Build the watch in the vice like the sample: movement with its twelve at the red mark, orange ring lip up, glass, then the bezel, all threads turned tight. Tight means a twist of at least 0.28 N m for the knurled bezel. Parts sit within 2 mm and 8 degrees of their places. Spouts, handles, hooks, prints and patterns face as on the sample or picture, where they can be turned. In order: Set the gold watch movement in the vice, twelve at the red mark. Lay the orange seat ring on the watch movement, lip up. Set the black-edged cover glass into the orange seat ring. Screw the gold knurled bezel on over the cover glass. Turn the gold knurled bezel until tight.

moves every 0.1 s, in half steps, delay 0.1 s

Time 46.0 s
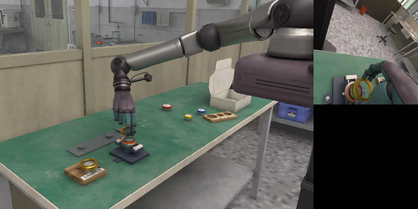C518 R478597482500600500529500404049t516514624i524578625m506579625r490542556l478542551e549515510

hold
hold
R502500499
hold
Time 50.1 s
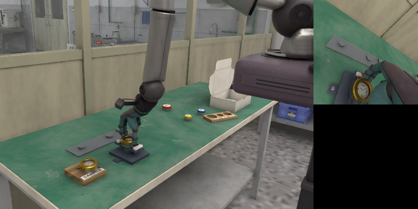C518 R478605482500600500452500588049t517513624i523577625m506578625r490543556l478542551e507467454

R500500500501608502500e500524529
R500500500500622500500
R503500501499634498500
R503500498498640497500
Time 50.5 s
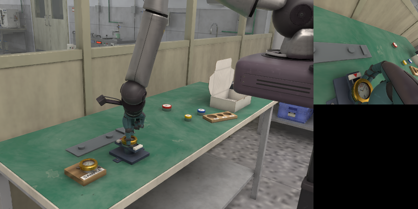C518 R478605483499600501514499599049t515513624i523577626m506577625r490543556l478542551e507471459

R503500498497644499500
R503500498497644499500
R503500498497644499500
R503500498497644499500
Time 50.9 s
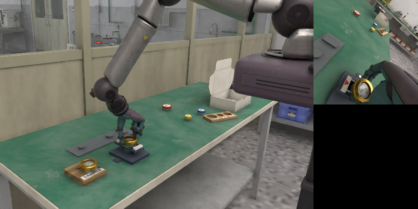C518 R478605483500600501581500559049t515513624i523577626m506578625r490543556l478542551e508481468

R501500497498644501500e530578576
R501500497498644501500
R502500499498644501500
R502500499498644501500
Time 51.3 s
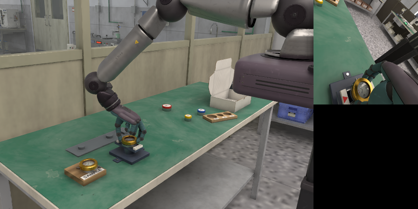C518 R479605482500600501600500493049t517514624i523578626m506578625r490543556l478542551e511490477

R502500499498644501500
R503500501498644501500
R503500501498644501500t501531493m500486496
R503500501498644501500
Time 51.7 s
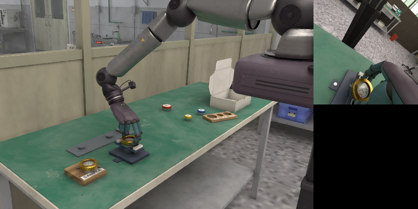C518 R479605482500600501557501418049t517514624i523578626m506578625r490543556l478542551e523493494

R503500501498644501500
R500500500498644501500
R500498500498644501500
R500498500498630501500
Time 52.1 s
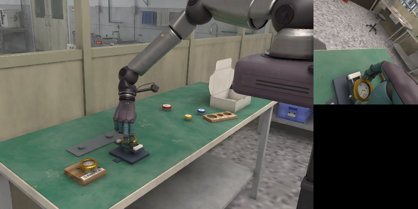C518 R479605482501600501481501402049t515514624i523578626m507578625r490543556l478542551e542491509

R502498499498592501500
hold
hold
hold
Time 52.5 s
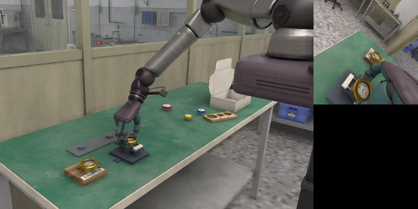C518 R479605482500600500445500416049t515514624i523578626m507578625r490543556l478542551e551490514

hold
Rt503528494i499487497m500487496
Rt501513499i499494500m500494499e504506502
Rt500499500i500501500m500501500
Rt500497500i500503500m500502500
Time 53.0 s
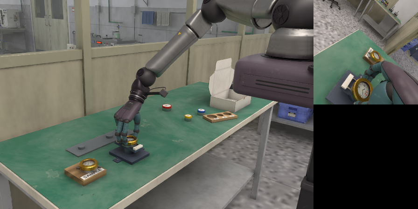C518 R478605482500600500444500417050t515513624i524578626m507579625r490543556l478542551e552490514

Rt500496500i500504500m500504500
Rt500490500i500511500m500511500r500498502l500499501
Rt500492500i500509500m500509500r500499504l501498505
Rt500496500i500505500m500505500r500497505l500499504
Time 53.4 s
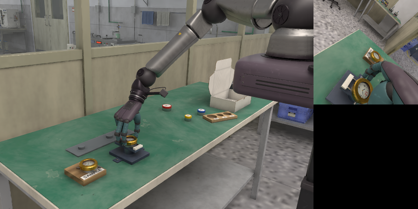C518 R479605482500600500444500417069t514504625i524588626m507588626r490541558l478540552e552491514

Rr500499506l500500505e504508502
Rt501502500l501499504
Rr500500504l501499504e508514504
R502498499501468502500
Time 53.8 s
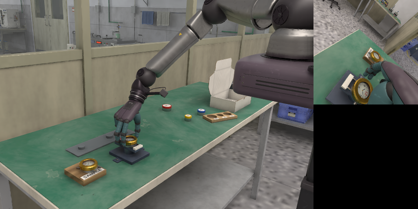C518 R479605482500600500444500417069t515505624i524588626m507589626r490540564l479539558e553491515

R499498498501424502500r500500502
R500500500500386500500
R501500502500368500500e438588462
R504500502501362497500
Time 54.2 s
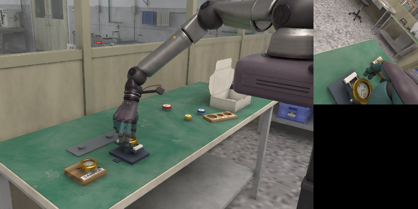C518 R478605482499600500492500400069t515505624i524588626m507589626r490540566l479539559e546499511

R507500503502360499500
R504498502502360499500
R502498499501358497500
R502498499501358497500
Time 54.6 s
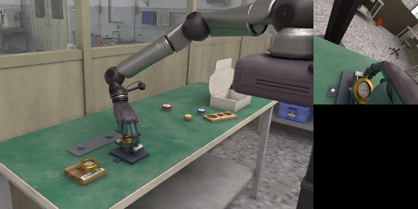C518 R479606482499600500565501424069t515505624i524588626m507589626r490540566l479539559e532506501

R502498499501358497500e420482424
R500496500502358499500
R500496500502358499500
R500496500500358500500
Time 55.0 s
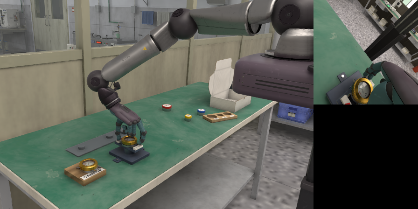C518 R478606482500600500600500494069t515505624i524588626m507589626r490540566l479539559e521502490

R501498502500358500500
R503498501502358499500
R502498499502358499500
R502498499502360499500
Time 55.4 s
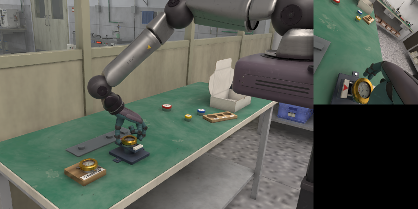C518 R478606483500600500574500568069t515505624i524588626m507589626r490540566l479539559e518492487

R502496499500360500500
R502496499500360500500
R503498498500360500500
R503498498500360500500
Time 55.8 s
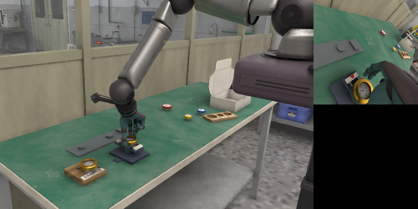C518 R478605483500600500503500600069t515505624i524588626m507589626r490540566l479539559e519481487

R503498498500360500500e530450523
R503498498500360500500
R505498497498360501500e560472556
R505498497498360501500
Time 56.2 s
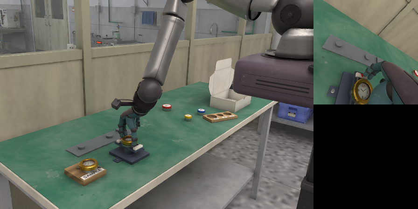C518 R478605482500600500431500572069t515505624i524588626m507589626r490540566l479539559e524474491

R505498497498360501500
R504498499498358501500
R504498502498358501500
R505500504499358503500
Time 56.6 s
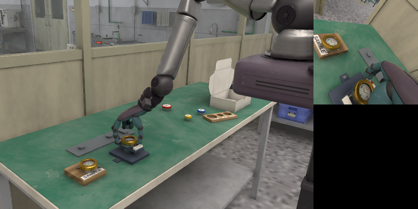C518 R478605481501600499401501510069t515505624i524588626m507589626r490540566l479539559e534473501

R507500510501360502500e655632598
R504498517502362503500
R500496517499362503500
R499496513497362502500
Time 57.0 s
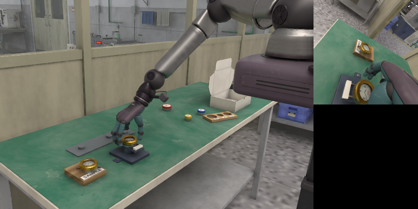C518 R479606481501600501430502428069t515505624i524588626m507589626r490540566l479539559e559495517

R500496507497362502500
R501496504497360499500
R500496500497360499500
R499496498497360499500
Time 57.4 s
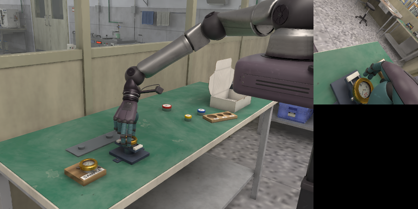C518 R479606482500600501492501400069t515505624i524588626m507589626r490540566l479539559e554505514

R499496498499360498500
R499496498499360498500
R497498499499360498500e400498416
R497498499500360500500
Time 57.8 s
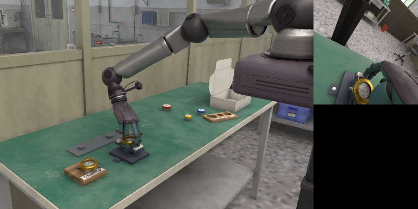C518 R479606482500600500573500432069t515505624i524588626m507589626r490540566l479539559e531507500

R497498499502360499500e432484435
R499496498502390499500
R499498498502434499500
hold
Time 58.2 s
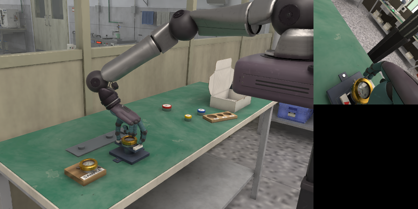C518 R479605482500600500600500490069t515505624i524588626m507589626r490540566l479539559e522504492

hold
hold
hold
R503496501t500505500i500498500m500495500
hold
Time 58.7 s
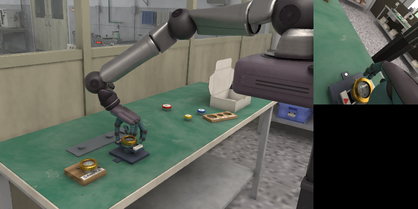C518 R478605482500600500600500493067t515506624i524588626m507588626r490540566l479539559e522504491

Ri500498500m500495500
Rt500504500i500497500m500495500
Rt500504500m500495500
R502498499500508500500t500504500i500497500m500495500
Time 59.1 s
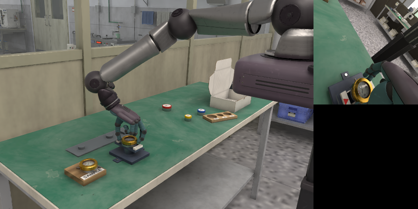C518 R478605482500600500600500493057t515511624i524585626m506581626r490540566l479539559e522504491

R502498499500546500500t500504500i500497500m500495500
R503498501498590501500t500499500i500496500m500499500
R503498501498624501500e554528551
R503498501498638501500t500499500i500496500
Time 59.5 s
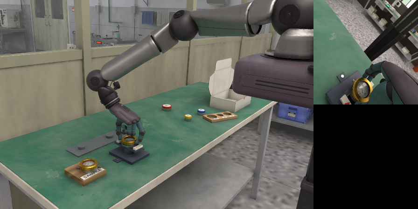C518 R478605482500600500594500465054t515512624i524581626m507580626r490540566l479539559e523505493

R503498501500644500500i500495499
R502498499500646500500t500506500i500498499m500496499
R500498500498646501500t501517498i499493499m499491498r500500497l500500498e619494579
R500496500498646501500t502527495i498488498m499486496l501500497
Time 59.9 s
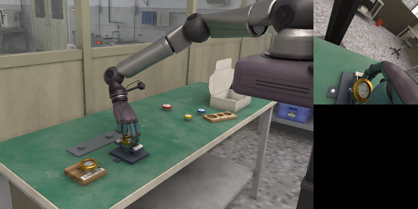C518 R479605482500600501540501408052t515512625i524579625m507580626r490540566l479539559e536507504

R500496500498646501500t502528494i498486498m499485496r500500497
R501496497498646501500t502529494i498484498m500483496r500500497l501501497e611464553
R499496498499646503500r500500497
R499496498499646503500t501529494l500500498
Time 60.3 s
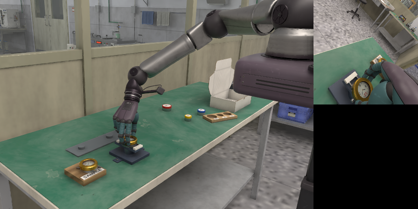C518 R479605482501600501451501413049t515514625i524578625m506578625r490540561l479540555e559501517

R501498497499646503500t501530493r500500497l500500498
R499498496498646501500
R499496498499646503500r500501497l500501498e346360404
R498496501501646502500
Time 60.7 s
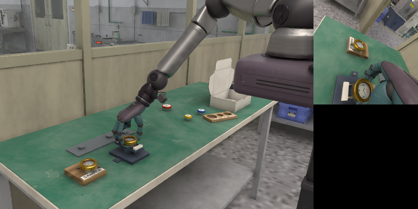C518 R478606481501600499406501466049t511513624i524576626m506578625r490540559l479540553e555486515

R499496506503648501500t508531494i499488498m500485496l500501498
R502496506504648499500t509531493r500501499l500501499e364458370
R502496506506646498500
R502496503506646498500e409502397
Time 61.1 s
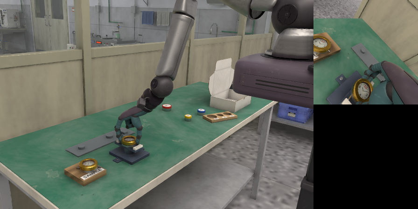C518 R478605482500600498412501547049t514513624i525576626m506578626r490541557l478541551e530472496

R501496502503646498500t504531493i498486497r500501499
R500496500502646499500
R502496499502646499500
R502496499501646497500e477554484
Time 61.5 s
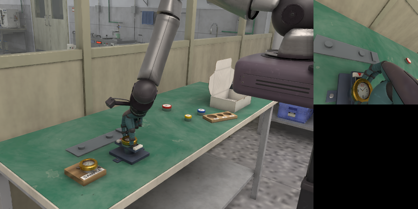C518 R478605483499600500484500599049t516512625i525576625m506577625r490542556l478542551e516475481

R501496497499646498500
R501496497499646498500t501532493i498488497m500487496r499501499
R501496497500646500500
R501498497500646500500
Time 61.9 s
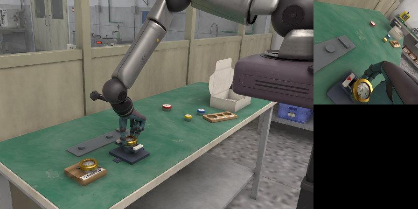C518 R478605483500600501561500579049t515513624i524576625m506577626r490543556l478542551e514485481

R501498497498646501500
R501496497498646501500
R501496497498646501500
R501496497497646499500
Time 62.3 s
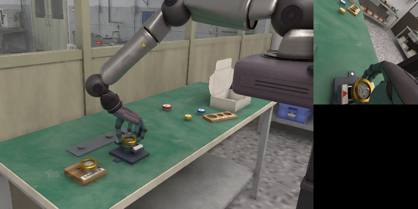C518 R479606483500600501600500510049t514513624i525577625m506577626r490543556l478542551e517496486

R501496497498648501500
R499496498498640501500
R499496498498602501500
R498496501498558501500
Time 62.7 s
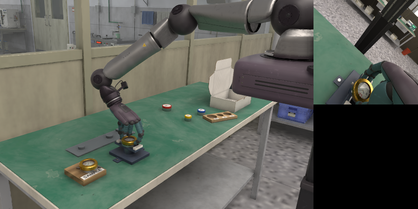C518 R479606482501600501579500438049t513513624i524576625m506578626r490543556l478542551e525501495

Rt505531493i498487498
hold
hold
R500496500
